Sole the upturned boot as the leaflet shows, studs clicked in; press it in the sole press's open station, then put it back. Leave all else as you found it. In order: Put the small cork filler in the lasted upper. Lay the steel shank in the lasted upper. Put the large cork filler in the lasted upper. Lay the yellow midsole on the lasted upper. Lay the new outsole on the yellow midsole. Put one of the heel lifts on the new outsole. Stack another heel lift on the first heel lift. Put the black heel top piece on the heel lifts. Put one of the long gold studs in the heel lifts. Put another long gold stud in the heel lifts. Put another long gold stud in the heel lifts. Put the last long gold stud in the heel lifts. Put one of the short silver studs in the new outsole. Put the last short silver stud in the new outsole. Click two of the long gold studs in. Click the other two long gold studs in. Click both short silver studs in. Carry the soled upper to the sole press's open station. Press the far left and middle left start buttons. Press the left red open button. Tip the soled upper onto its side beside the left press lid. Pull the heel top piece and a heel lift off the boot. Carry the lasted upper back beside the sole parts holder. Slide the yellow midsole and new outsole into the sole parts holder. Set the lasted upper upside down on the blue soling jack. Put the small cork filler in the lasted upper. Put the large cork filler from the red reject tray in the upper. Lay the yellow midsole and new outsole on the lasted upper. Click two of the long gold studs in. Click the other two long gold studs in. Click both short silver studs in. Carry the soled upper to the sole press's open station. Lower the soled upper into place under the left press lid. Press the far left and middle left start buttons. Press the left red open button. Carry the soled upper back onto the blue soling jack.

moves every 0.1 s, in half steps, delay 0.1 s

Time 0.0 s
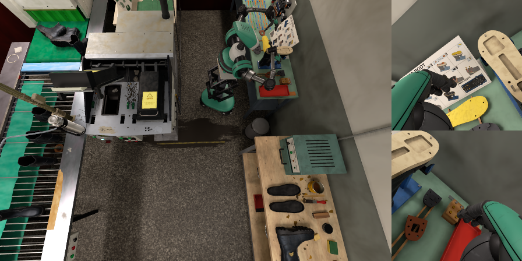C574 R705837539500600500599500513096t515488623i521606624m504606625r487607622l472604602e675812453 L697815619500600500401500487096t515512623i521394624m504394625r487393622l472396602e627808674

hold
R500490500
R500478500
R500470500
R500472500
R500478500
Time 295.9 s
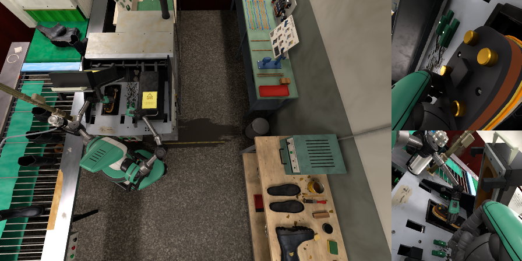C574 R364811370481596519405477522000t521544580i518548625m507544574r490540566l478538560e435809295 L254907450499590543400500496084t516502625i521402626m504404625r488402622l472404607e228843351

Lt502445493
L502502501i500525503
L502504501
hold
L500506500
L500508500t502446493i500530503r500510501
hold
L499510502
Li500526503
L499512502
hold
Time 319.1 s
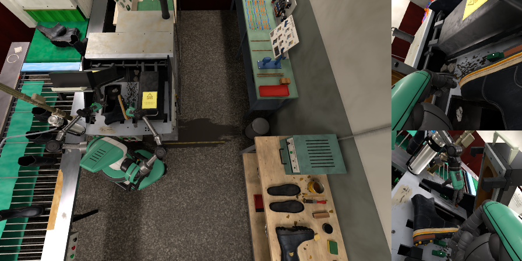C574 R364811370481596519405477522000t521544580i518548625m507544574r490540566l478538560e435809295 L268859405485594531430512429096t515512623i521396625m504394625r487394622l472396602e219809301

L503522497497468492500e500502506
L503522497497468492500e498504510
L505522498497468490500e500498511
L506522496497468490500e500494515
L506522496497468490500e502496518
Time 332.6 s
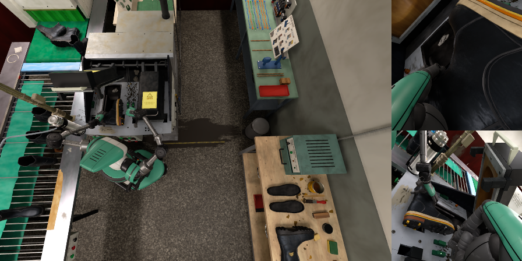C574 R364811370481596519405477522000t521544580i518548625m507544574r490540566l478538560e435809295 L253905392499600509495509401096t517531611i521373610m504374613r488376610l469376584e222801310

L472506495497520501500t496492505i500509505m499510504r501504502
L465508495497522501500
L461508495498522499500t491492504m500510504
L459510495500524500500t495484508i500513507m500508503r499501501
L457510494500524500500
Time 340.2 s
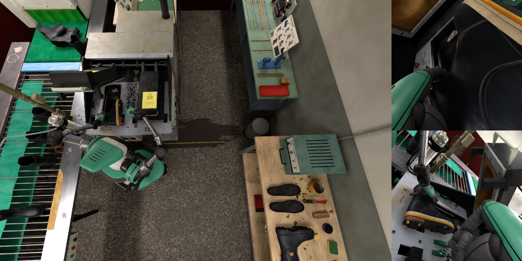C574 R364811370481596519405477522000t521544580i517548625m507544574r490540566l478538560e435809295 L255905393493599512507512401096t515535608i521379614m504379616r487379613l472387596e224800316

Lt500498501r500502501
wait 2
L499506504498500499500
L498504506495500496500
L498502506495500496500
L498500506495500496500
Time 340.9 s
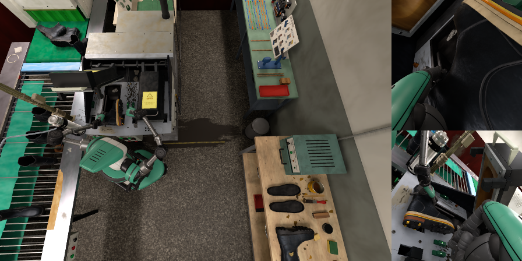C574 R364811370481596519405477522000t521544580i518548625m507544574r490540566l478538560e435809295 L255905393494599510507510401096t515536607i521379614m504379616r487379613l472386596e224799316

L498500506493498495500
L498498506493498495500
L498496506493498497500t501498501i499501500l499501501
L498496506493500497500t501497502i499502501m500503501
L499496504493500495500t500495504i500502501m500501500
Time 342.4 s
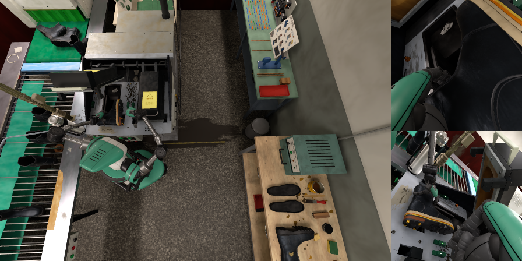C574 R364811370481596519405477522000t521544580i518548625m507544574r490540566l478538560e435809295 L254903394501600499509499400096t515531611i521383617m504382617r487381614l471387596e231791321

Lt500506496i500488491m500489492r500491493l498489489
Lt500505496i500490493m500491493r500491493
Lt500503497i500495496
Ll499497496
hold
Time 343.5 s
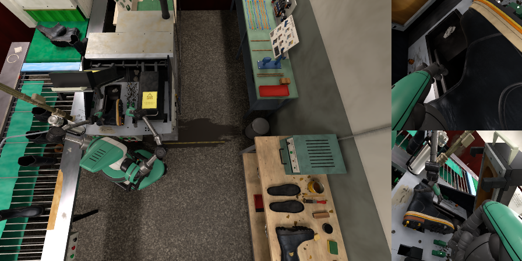C574 R364811370481596519405477522000t521544580i517548625m507544574r490540566l478538560e435809295 L255896394501600499509499400096t515537606i521371607m504370608r487369605l470377586e236786319

L501452513e492502465
L505448526e488508471
L508444535e489508485
L512448535e484514491
L510456530e478520491
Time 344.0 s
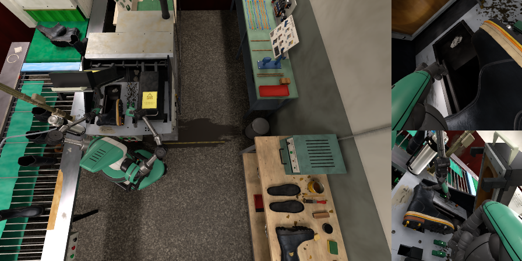C574 R364811370481596519405477522000t521544580i517548625m507544574r490540566l478538560e435809295 L256883400501600499509499400096t515537606i521371607m504370608r487369605l470377586e236784313

L504474517e483516495
hold
hold
hold
hold
Lt500497502i500503503m500501501r500502501
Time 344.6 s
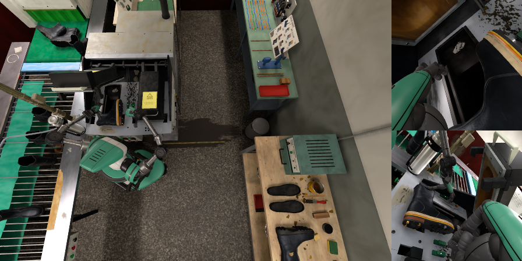C574 R364811370481596519405477522000t521544580i518548625m507544574r490540566l478538560e435809295 L257879403501600499508499400096t515537606i521371607m504370608r487369605l470377586e233787312

Lt500491508i501510509m501507506r500524509l500505506
Lt500483513i502516513m502515512r500567502l503540520
Lt501481513i502520513m502519514r502580476l508574504
Lt503484510i501516509m501517511r503561453l509574469
Li501509504l505543457
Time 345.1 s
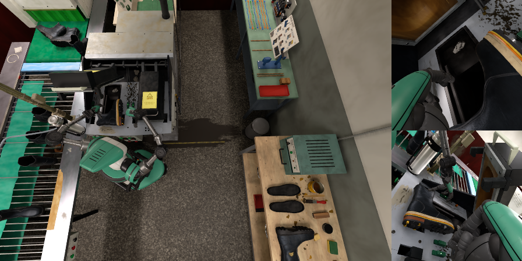C574 R364811370481596519405477522000t521544580i517548625m507544574r490540566l478538560e435809295 L257879403501600499509499400096t516519620i523389622m506386622r488446597l476437601e233787312

Lt500496502l502510469
Lt497499500r500501495
Lr500500498l501500496
B500495503
Ll500500499 B501485508
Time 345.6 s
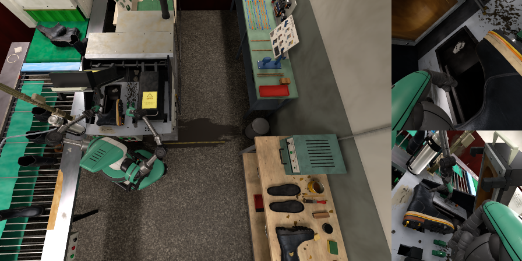C574 R364811370481596519405477522000t521544580i518548625m507544574r490540566l478538560e435809295 L256879403501600499509499400096t515513623i524395624m506393625r490460567l479461560e233787312

B502471515
L509494495500500500500 B504458522
B505447528
B506440532
B506435534
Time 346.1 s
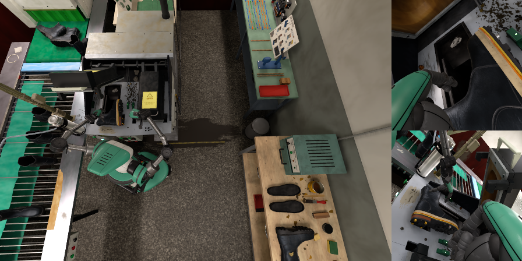C574 R374811365480596517404477515000t521544580i518548625m507544574r490540566l478538560e447809295 L264879390501600499516498401096t515512623i524395624m506393625r490460566l478461560e245787299

B506434535
B506435535
L500500500 B506439533
B505445529
B504455524
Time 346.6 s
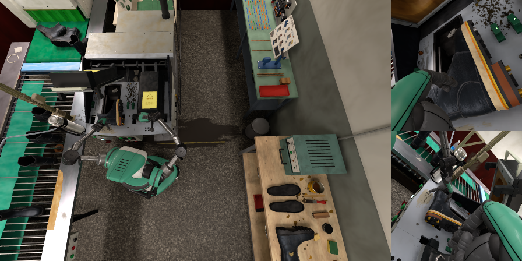C574 R392811357477596515403477503000t521544580i518548625m507544574r490540566l478538560e474809297 L281879369501600499527499404096t515512623i524395624m506393625r490460566l478461560e272787277

B503467518
B502480511
hold
hold
hold
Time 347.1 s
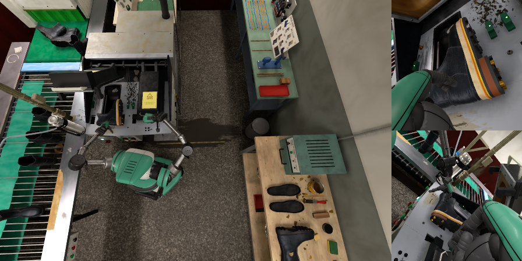C574 R400811355477596514403477499000t521544580i517548625m507544574r490540566l478538560e486809299 L287879362501600499532499405096t515512623i524395624m506393625r490460566l478461560e286787268

hold
hold
hold
hold
hold
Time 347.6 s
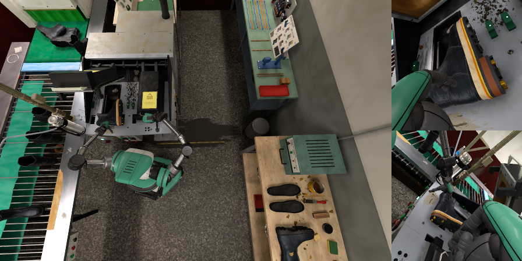C574 R399811355477596514403477499000t521544580i517548625m507544574r490540566l478538560e485809299 L287879362501600499532498405096t515512623i524395624m506393625r490460566l478461560e286787268

hold
hold
hold
hold
hold
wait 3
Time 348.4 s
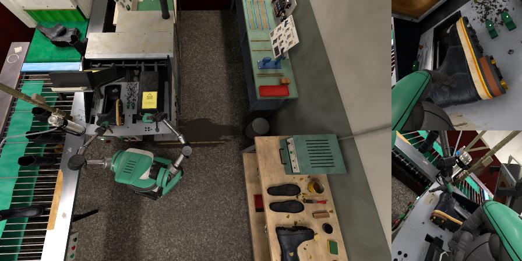C574 R399811355477596514403477499000t521544580i517548625m507544574r490540566l478538560e485809299 L287879362501600499532498405096t515512623i524395624m506393625r490460566l478461560e286787268

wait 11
L513504510498502510500e492506514
L526510521499506519500e480518529
L538514530500508526500e470530542
L539514533499508530500e466538553
L541514533498508532500e474536565
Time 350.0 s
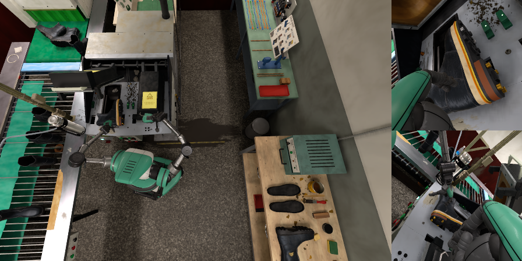C574 R399811355477596514403477499000t521544580i517548625m507544574r490540566l478538560e485809299 L292881367487599498528502404096t515512623i524395624m506393625r490460566l478461560e282790273

L541514533501508530500
L541516533501508530500
L541516533499508530500
L541518533498508532500
L539518531498508532500
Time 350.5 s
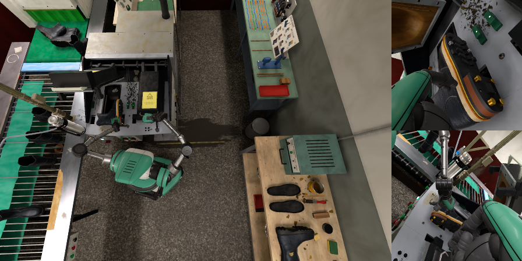C574 R399811355477596514403477499000t521544580i518548625m507544574r490540566l478538560e485809299 L301885376460592498519507402096t515512623i524395624m506393625r490460566l478461560e278800291

L538518530499508530500
L535516531501508530500
L535518531501508530500
L534520529499508530500
L522524521498506527500
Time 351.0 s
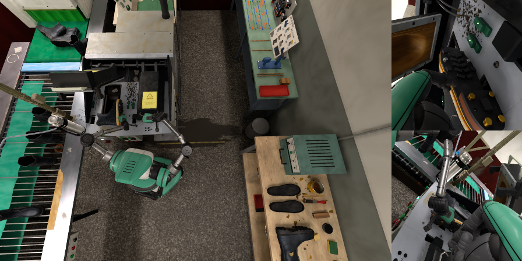C574 R399811355477596514403477499000t521544580i518548625m507544574r490540566l478538560e485809299 L309888384436577501510510401096t515512623i524395624m506393625r490460566l478461560e283807313

L507528514497502525500
L493530506497500523500
L484530502498500521500
L480530501501500520500e520522530
L483526500499498519500e507532524
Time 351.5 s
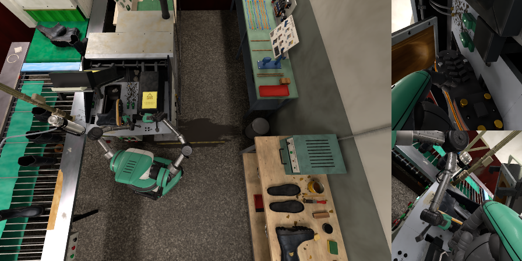C574 R399811355477596514403477499000t521544580i518548625m507544574r490540566l478538560e485809299 L308895387421562501507509401096t515512623i524395624m506393625r490460566l478461560e297807327

L488516497
hold
hold
hold
L500500500
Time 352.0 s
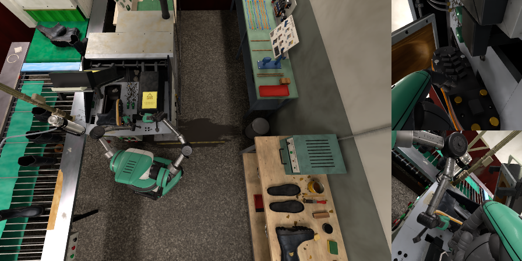C574 R399811355477596514403477499000t521544580i518548625m507544574r490540566l478538560e485809299 L306898387417556500507509401096t515512623i524395624m506393625r490460566l478461560e298811330

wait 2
L494504500
L487510501503500499500
L483514500503500497500
L483514500501500496500
L483514500501500496500
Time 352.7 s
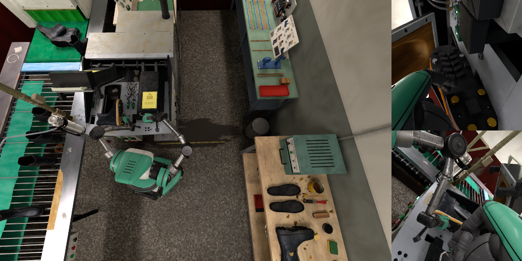C574 R399811355477596514403477499000t521544580i518548625m507544574r490540566l478538560e485809299 L304900387418557500507510401096t515512623i524395624m506393625r490460566l478461560e296812330

L482514502
L483514500501500496500
L485514500501500496500
L489508500
hold
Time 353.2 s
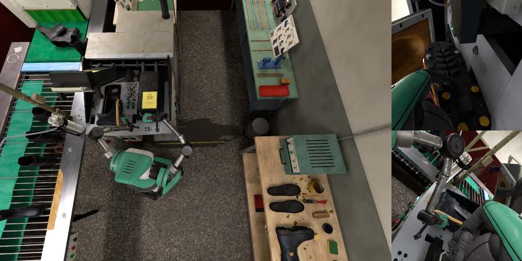C574 R399811356477596514403477499000t521544580i518548625m507544574r490540566l478538560e485809299 L300904387420560501507511401096t515512623i524395624m506393625r490460566l478461560e293814329

hold
hold
Lt500492501i500510501m500505500
hold
Lt500493501i500508501m500505500
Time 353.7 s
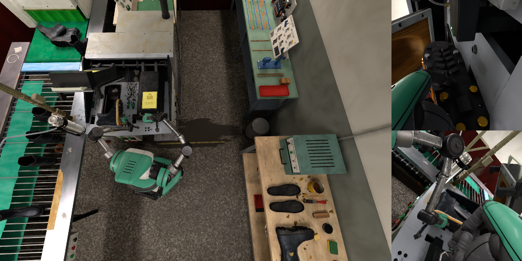C574 R399811355477596514403477499000t521544580i517548625m507544574r490540566l478538560e485809299 L300904387420560501507511401096t515509623i524400625m507395625r490460566l478461560e293814328

L501500498t500500501i500501501m500506500
hold
Lm500506500
Lt500491502i499508501r500500499l501500499
Lt501468503i499519502m499515500r500500497l501500498
